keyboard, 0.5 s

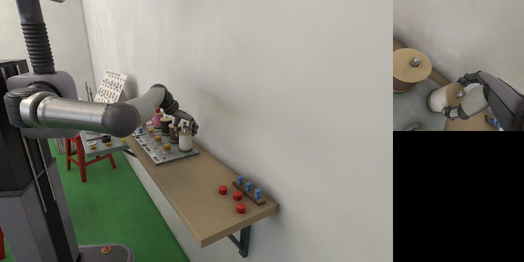R -48 377 896, 2 100 -3, 97 -1 26, 52, tips 12 7 104, 20 71 106, 5 71 105, -8 36 47. Base. Camera 462, 0 38 93, 100 1 0

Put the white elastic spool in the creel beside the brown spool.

> a2 r51 q14 z11 thumb 0 -5 0 index 0 4 0 middle 0 4 0 ring 0 -2 7
